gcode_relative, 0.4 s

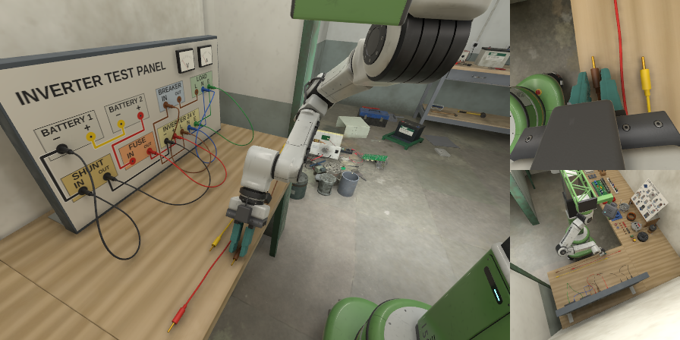R 551 153 23, -2 57 -82, 100 3 0, 18. Base. Camera 388 475 518, 31 -76 -57, -91 -41 5

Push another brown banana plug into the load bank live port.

G91 G1 X0.2 Y-0.7 Z-4.1 A0.0 B0.0 C0.0 S0.5
